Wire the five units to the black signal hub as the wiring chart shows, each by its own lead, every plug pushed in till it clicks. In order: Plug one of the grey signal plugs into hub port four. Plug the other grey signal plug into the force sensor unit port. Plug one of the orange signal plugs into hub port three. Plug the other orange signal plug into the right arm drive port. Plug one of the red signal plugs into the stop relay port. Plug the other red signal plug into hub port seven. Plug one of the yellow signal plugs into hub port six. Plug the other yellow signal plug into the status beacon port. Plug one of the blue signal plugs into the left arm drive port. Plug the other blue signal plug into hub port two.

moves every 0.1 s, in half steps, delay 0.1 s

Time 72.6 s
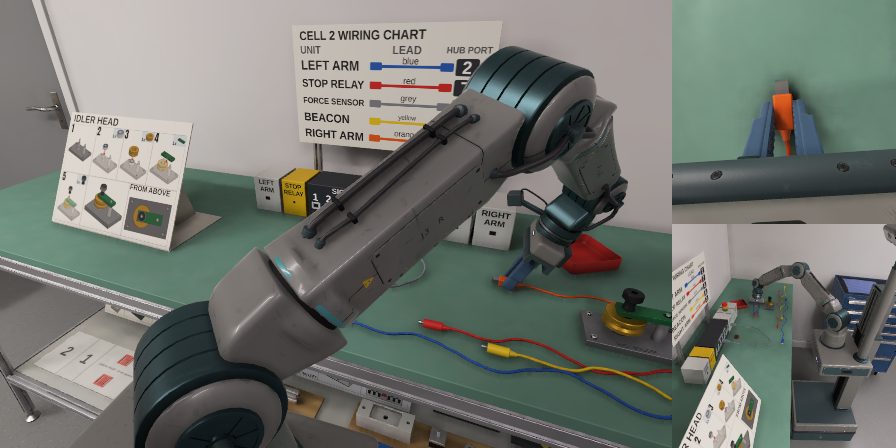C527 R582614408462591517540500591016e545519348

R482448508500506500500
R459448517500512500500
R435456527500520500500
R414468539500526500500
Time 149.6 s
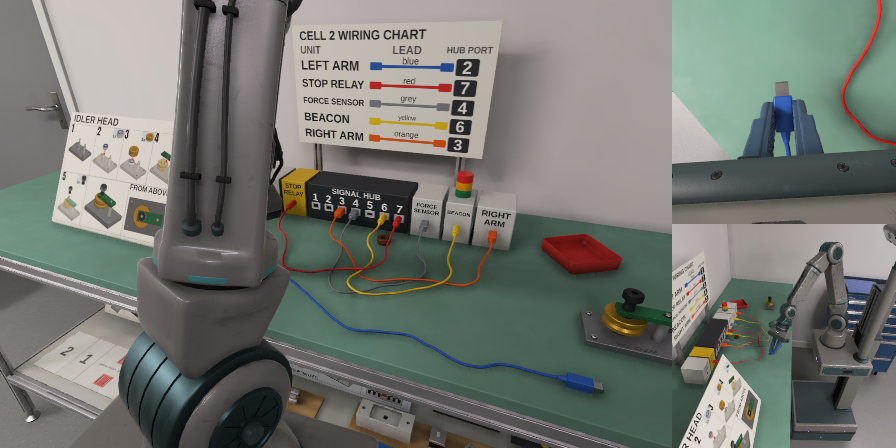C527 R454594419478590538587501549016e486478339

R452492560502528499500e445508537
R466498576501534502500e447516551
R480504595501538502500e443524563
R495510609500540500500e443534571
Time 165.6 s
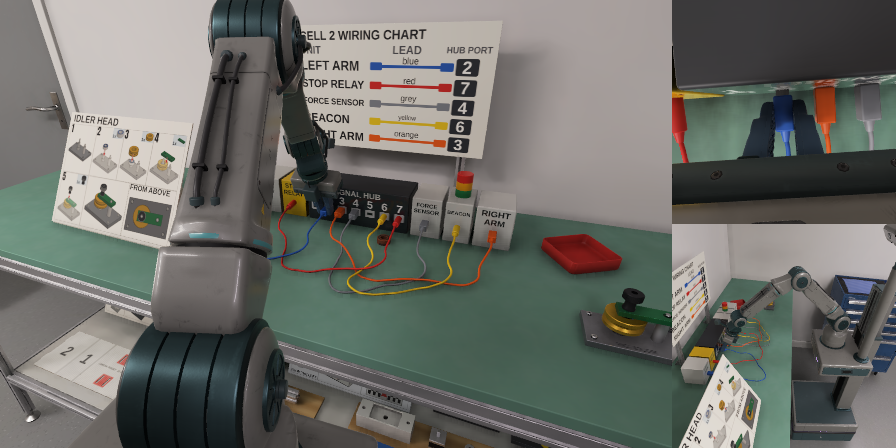C527 R494607478516591539592500462016e477504383

R509498522
R508498518
hold
hold
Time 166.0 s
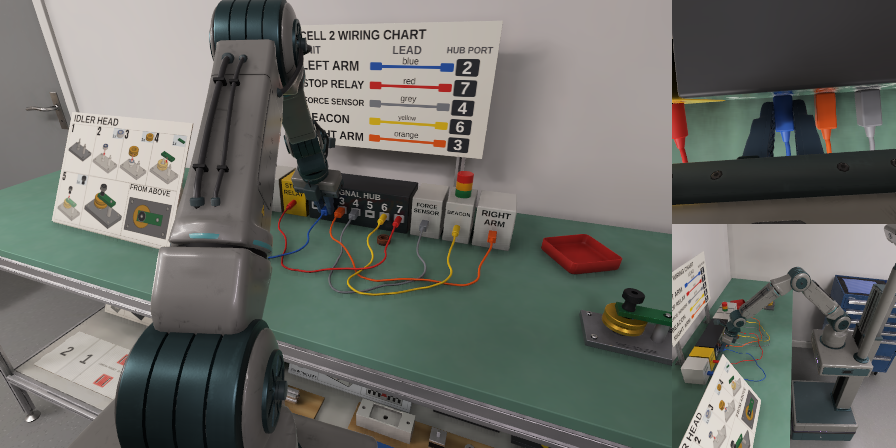C527 R494607479516591539592500462016e478505384

R506500511
R504500505
R502500499
R501500497
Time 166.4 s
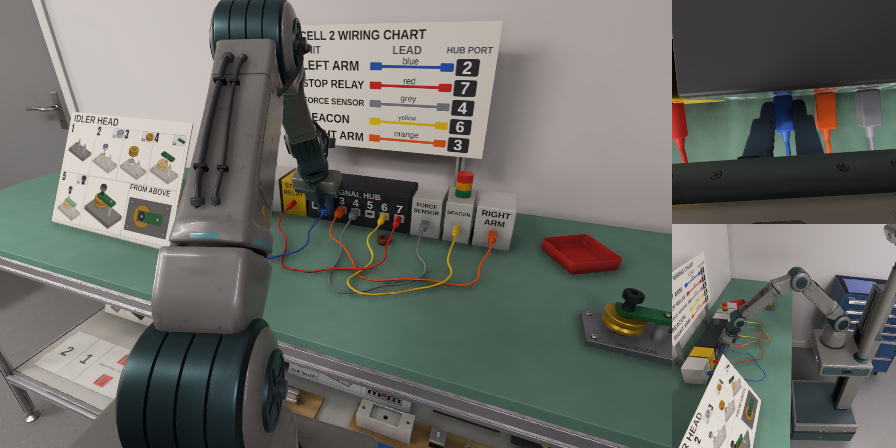C527 R494608479516590540592500462016e477505383

R501500496
hold
hold
R500498500500500500500
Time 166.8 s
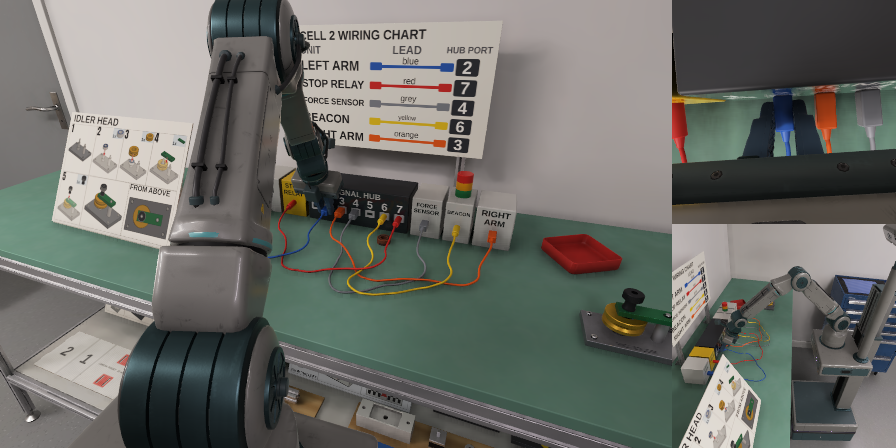C527 R494608479516590541593501462016e477504383

hold
hold
hold
R499500498500500500529
hold
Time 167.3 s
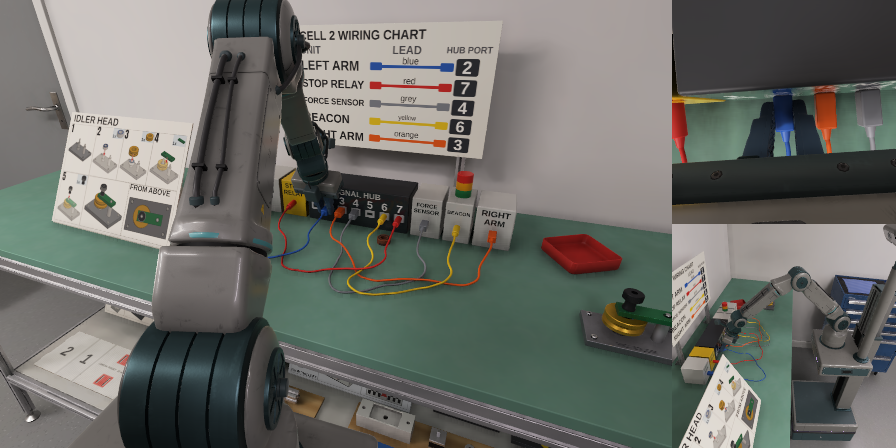C527 R494608479516590541592501462016e477504383

hold
R506500498
hold
R503494495
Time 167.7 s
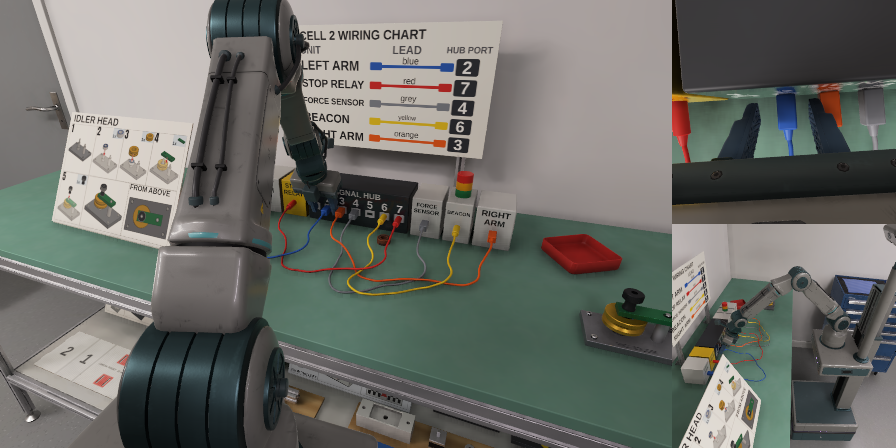C527 R493607479516590541593501462044e477504383

R503486491
R498474486501498497500
R491460484501494497500
R476452485503486497500
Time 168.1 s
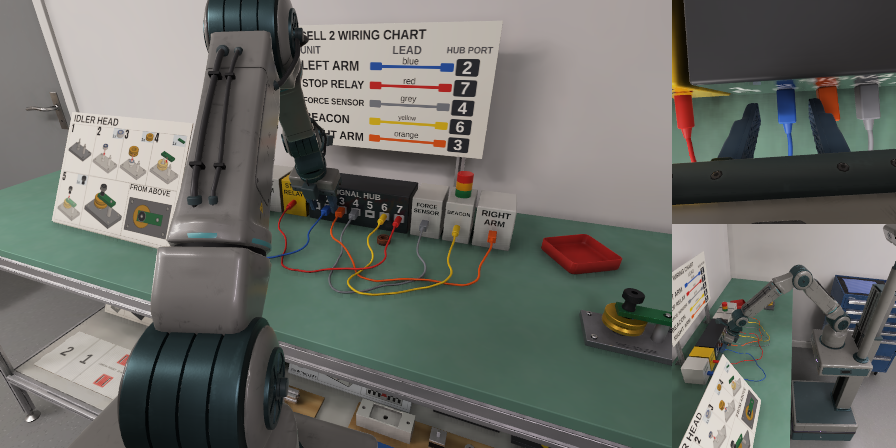C527 R493604477516589542593500464045e477502381

R462456487504476499500
R449460491504468499500
R446462495506464500500
R444462495506462500500
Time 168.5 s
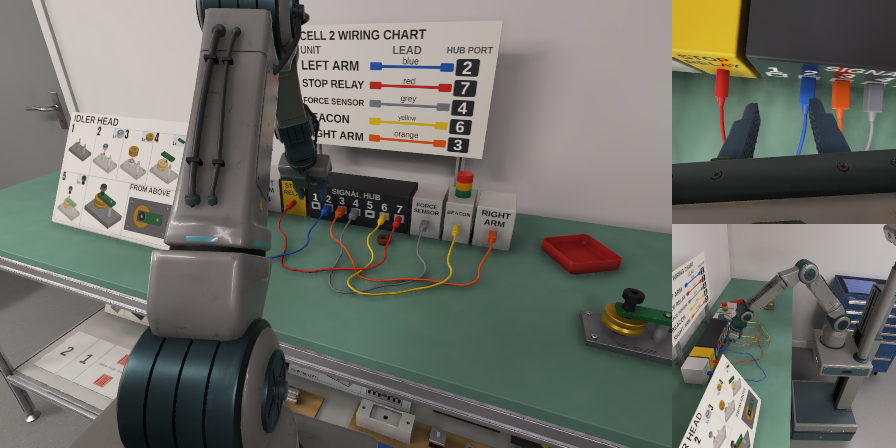C527 R485595475509588547598500481045e478496374

R446464495506460500500
R445462493506460500500
R445464493506462500500
R443462493506462500500
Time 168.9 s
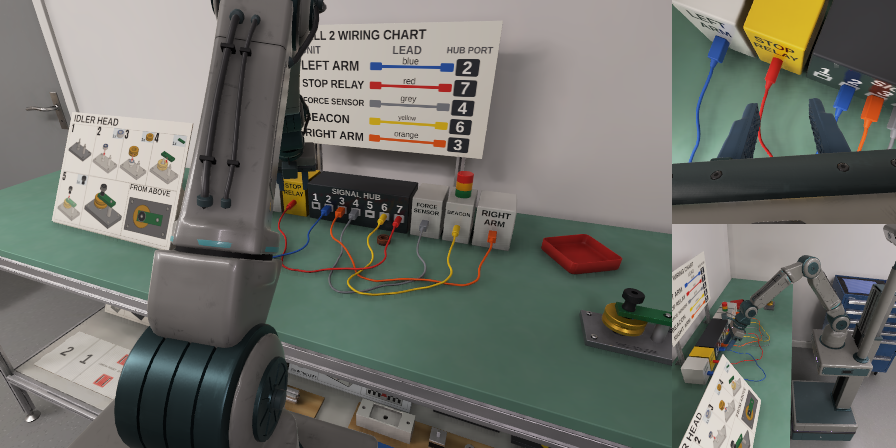C527 R473587474495585552600500509045e483492369

R443464493507460502500
R445464493505460503500
R447464492505462503500
R443464491506462504500
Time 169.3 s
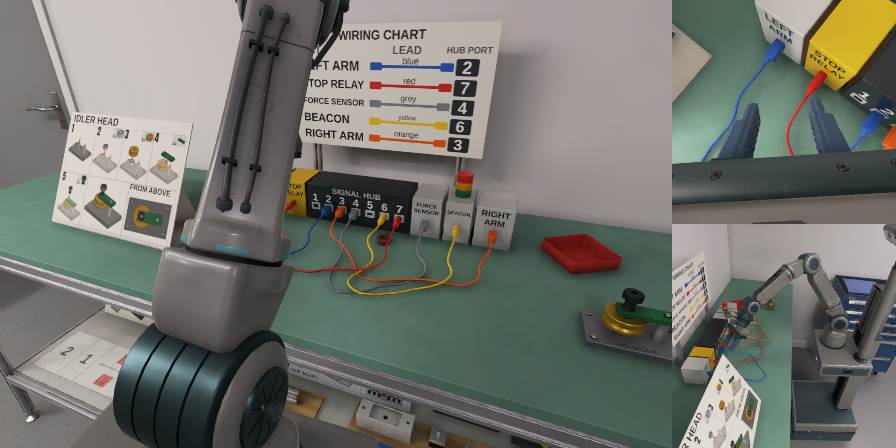C527 R462579472480583552593500536045e490491366

R443462491506460504500
R444462491504460505500
R444464491504460505500
R444464491504462505500
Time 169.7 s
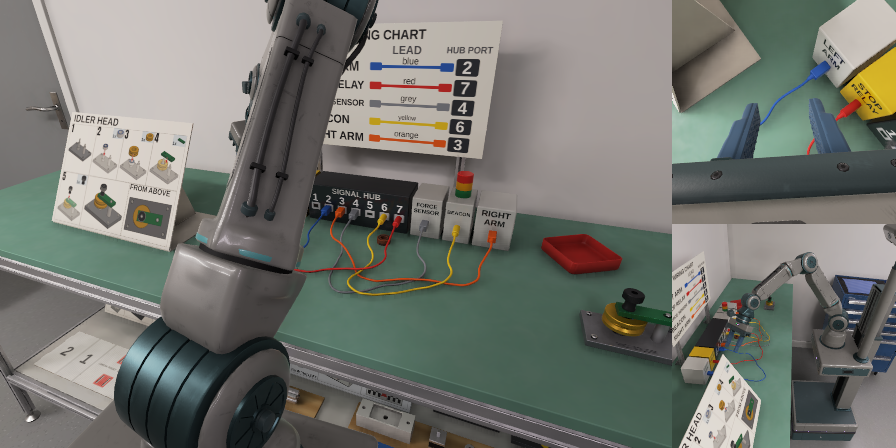C527 R450572470463580547579501561045e498493365

R444462489504462505500
R444462489504462507500
R446464488504460507500
R448468489502464508500
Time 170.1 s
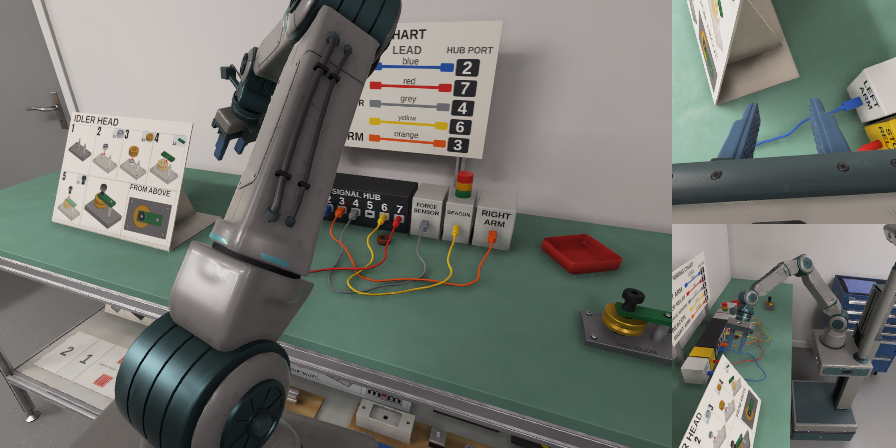C527 R438564468448577537560501580045e503497368

R449470493501468510500
R455480498495478516500
R466488505488488521500
R472498511481496527500
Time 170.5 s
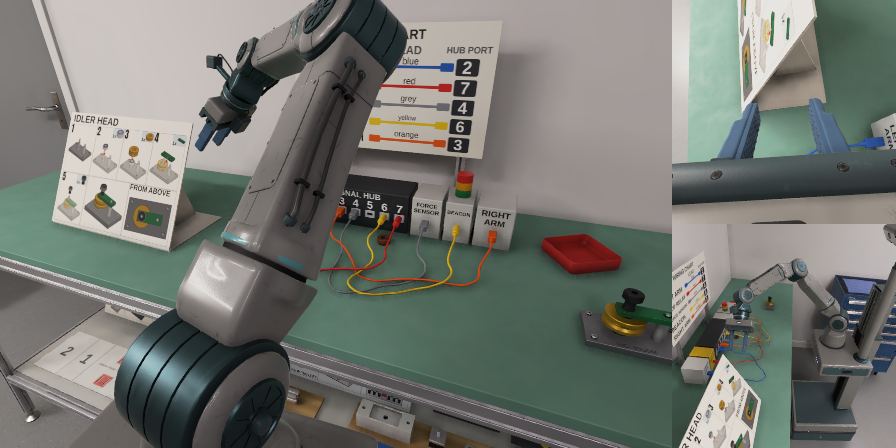C527 R429558467436572525543507590045e506504374

R473502515478502530500
R476506518476504531500
R478504518476506531500
R480504517478506528500
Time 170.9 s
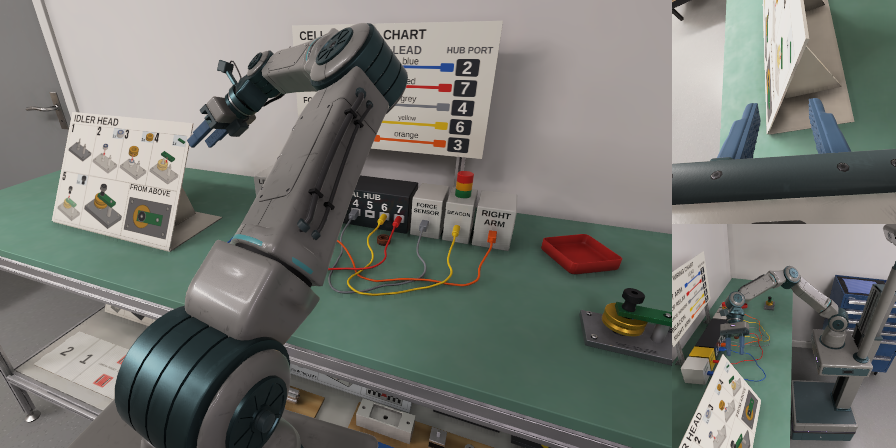C527 R424558470422561515540529587045e508515382

R483502514479504526500
R485502511484502522500
R490502508490502514500
R495500504494502508500
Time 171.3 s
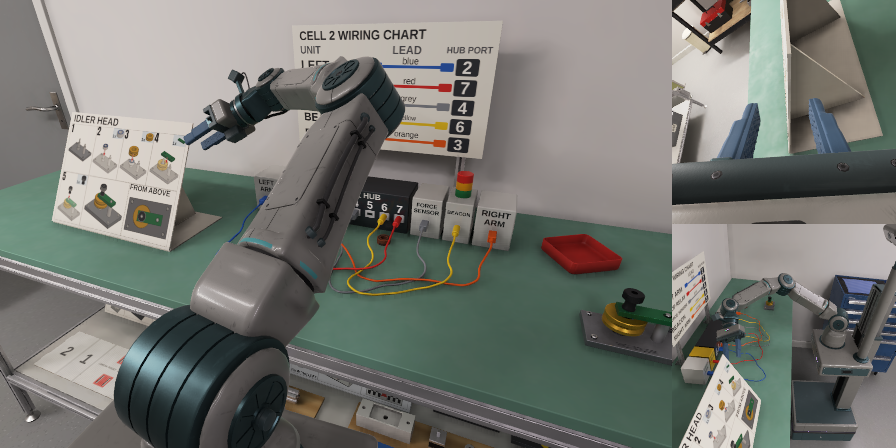C527 R421559473413548510535547581045e509524388

hold
hold
hold
hold
R494504500
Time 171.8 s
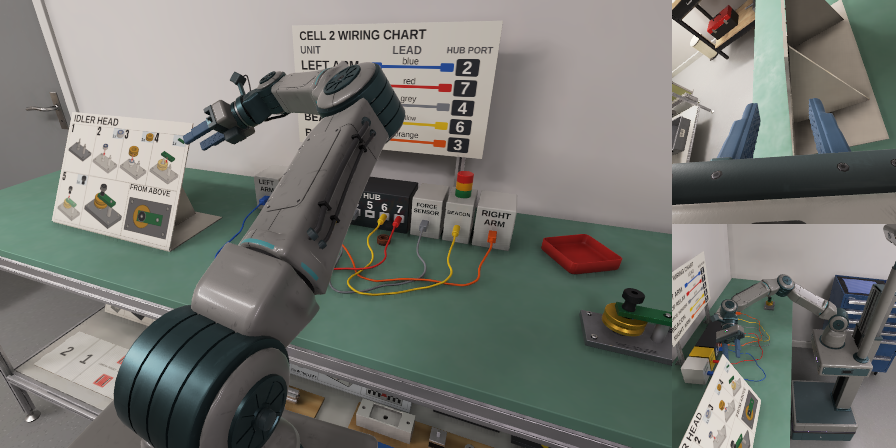C527 R420559473412546510535549580045e509526389

R485508501
R472516503
R461520504502500499500
R457524503
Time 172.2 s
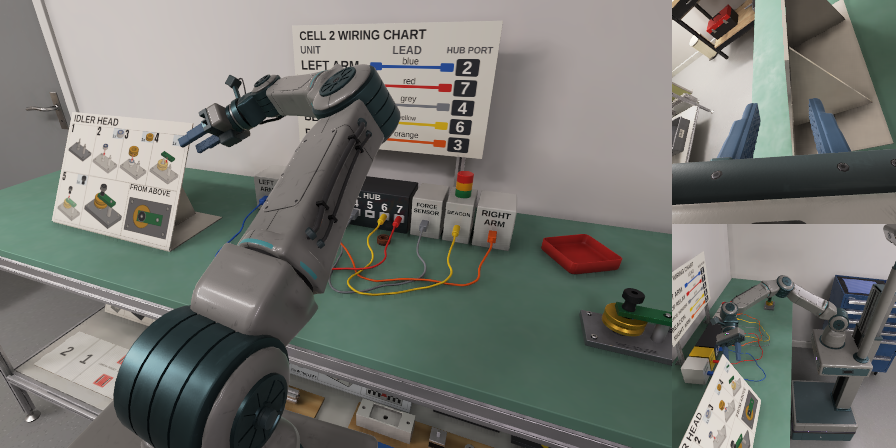C527 R416561474412546510535549580045e507527390

R455524504
R459522505
R463518504
R473514502
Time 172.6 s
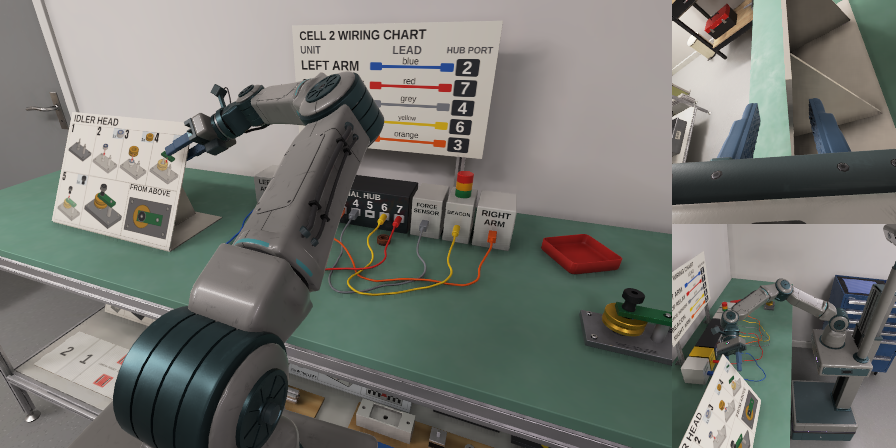C527 R407566475412546510535548580045e502529393

R484508501
R492504502
hold
hold
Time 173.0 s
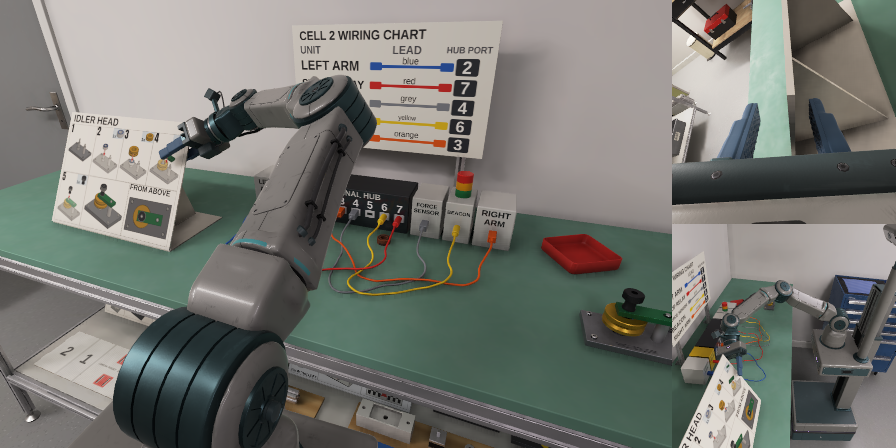C527 R404568475412546510535548580045e500530395

hold
hold
hold
R502498499
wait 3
R500500500500500500460
R500500500500500500460
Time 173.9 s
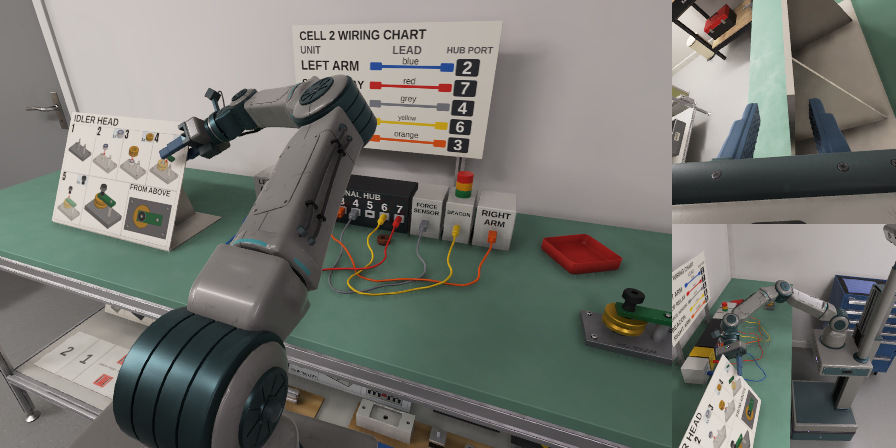C527 R404568475412546510535548580045e500530395

R500500500500500500460
hold
hold
hold
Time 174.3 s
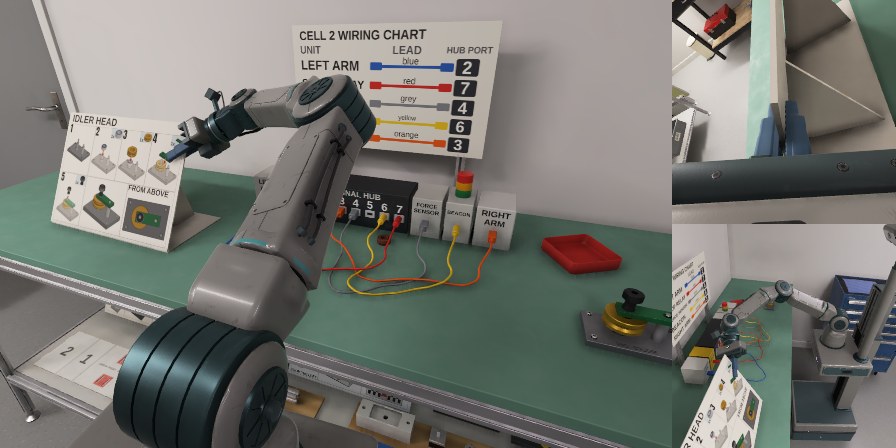C527 R404568475412547510535549580003e500530395

hold
R508500498
R515500493
R528500489
R539500485
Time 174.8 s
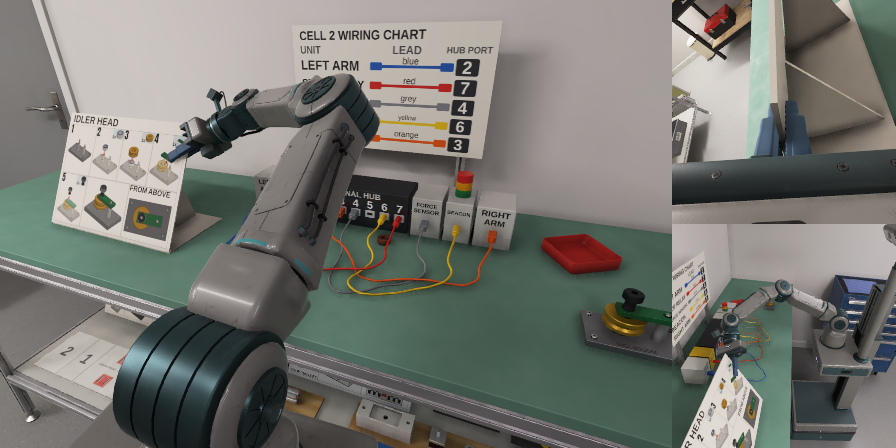C527 R406568474412547510535549580003e501530394

R555500480e549498478
R566500476e558496471
R573500472e562494465
R575500471502500499500e561492461
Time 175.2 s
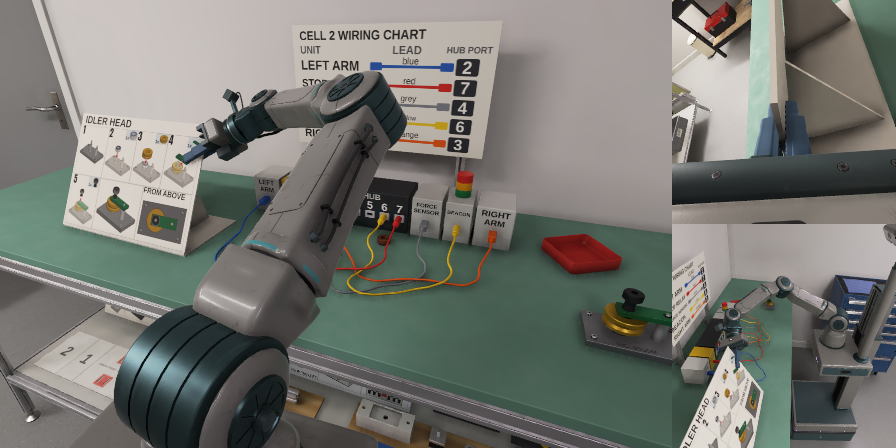C527 R418568470412547510535549580003e510528390

R574500470
R577500471
R576500469
R577500471
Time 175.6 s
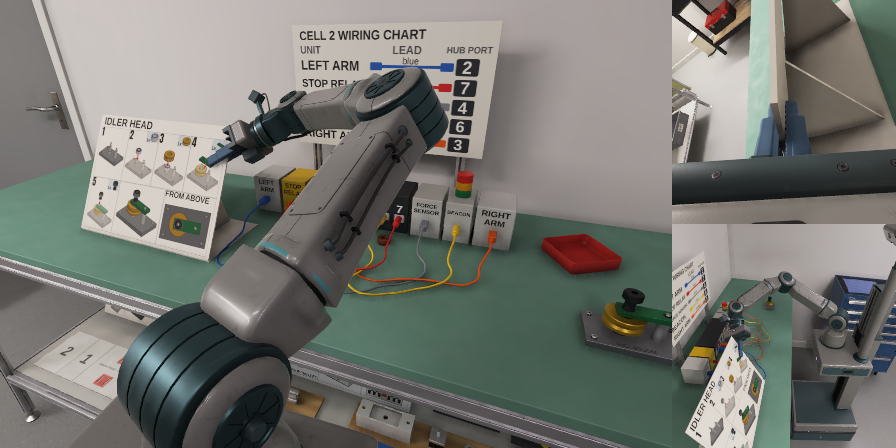C527 R433568464412547510535549580003e522527382

R576500469
R576502469
R576500469
R576500469
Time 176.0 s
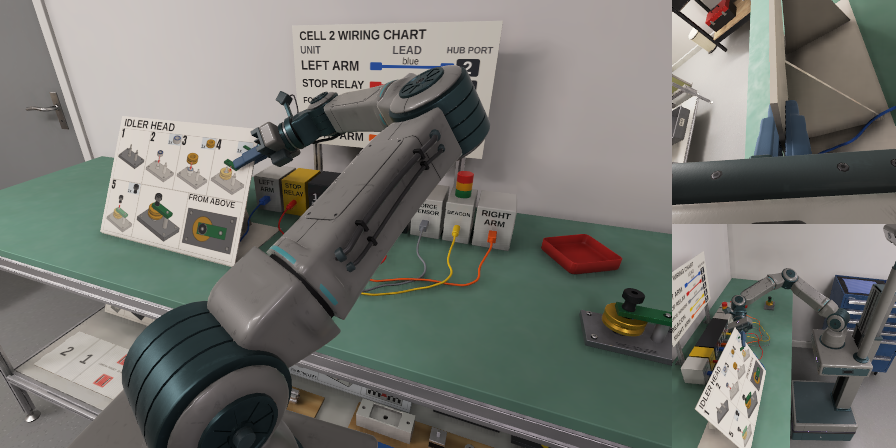C527 R449568457412547510535549580003e532526373

R577500471
R575500471
R575500471
R577500471
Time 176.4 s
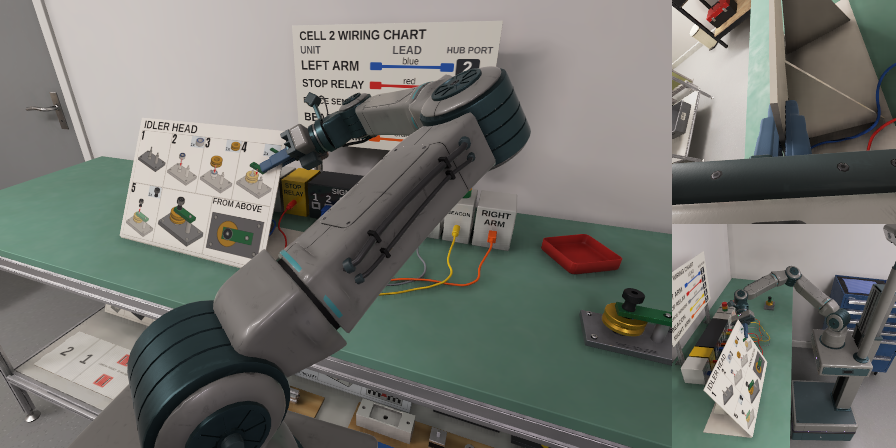C527 R464568451412547510535549580003e539525364

R577500471
R577500473
R574500476
R571500479
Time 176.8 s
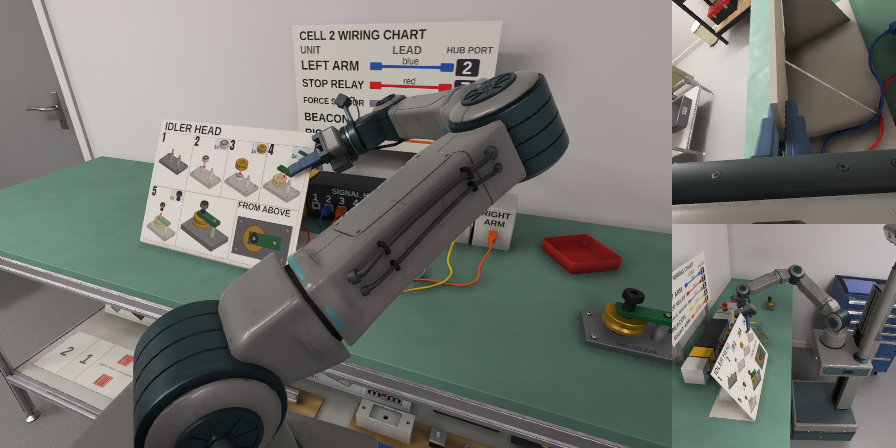C527 R480568445412547510535549580003e545526356

R560500483
R549500488e517512480
R534500493
R522500497
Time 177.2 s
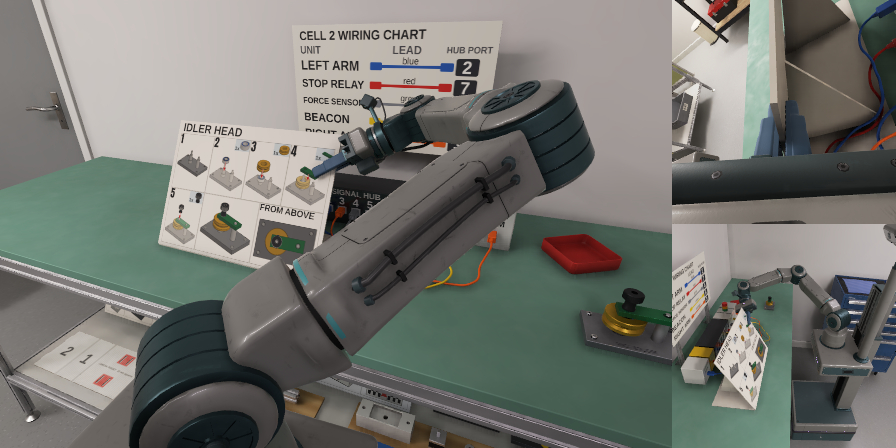C527 R491568442412547510535549580003e549527350

R510500497
hold
hold
R502500499
R502500499502500499540
